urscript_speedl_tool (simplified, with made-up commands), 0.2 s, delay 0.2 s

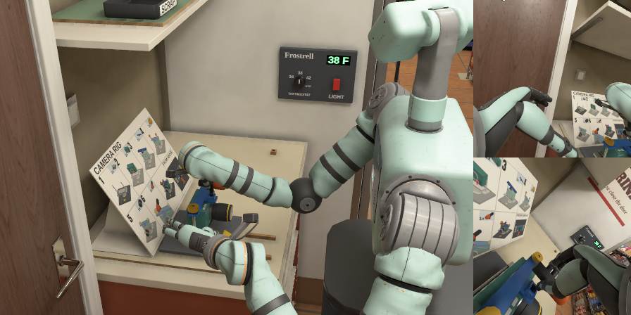R -83 755 1253, 9 97 25, 14 -26 96, 14, tips 13 25 104, 18 51 105, 3 51 106. L -97 658 902, -9 45 89, 97 25 -2, 81, tips 13 10 103, 18 -89 104, 3 -89 105. Base. Camera 952, 0 48 88, 100 1 0

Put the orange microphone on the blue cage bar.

right: speedl(in_tool([0.005, -0.009, 0.027, 0.03, 0.08, -0.06]), a=5)
right: rq_move(255)
right: set_thumb([0.000, 0.000, 0.000])
right: set_index([0.000, 0.000, 0.000])
right: set_middle([0.000, 0.000, 0.000])
left: speedl(in_tool([0.000, 0.000, 0.000, 0.00, 0.00, 0.00]), a=5)
left: rq_move(0)
left: set_thumb([0.000, 0.000, 0.000])
left: set_index([0.000, 0.000, 0.000])
left: set_middle([0.000, 0.000, 0.000])
set_base([0.000, 0.000, 0.00])
